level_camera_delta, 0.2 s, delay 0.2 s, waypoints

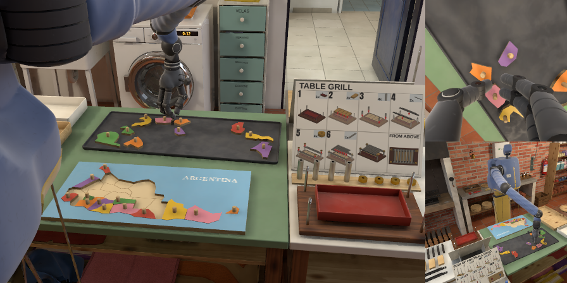R -168 799 1612, -3 100 -4, -66 -5 -75, 14, tips 0 -19 177, 15 18 178, -15 17 178. Base. Camera 1670, -1 50 86, 100 2 0

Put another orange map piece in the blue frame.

R516512524501493499499t500499500i500500500m500500500 B500500500
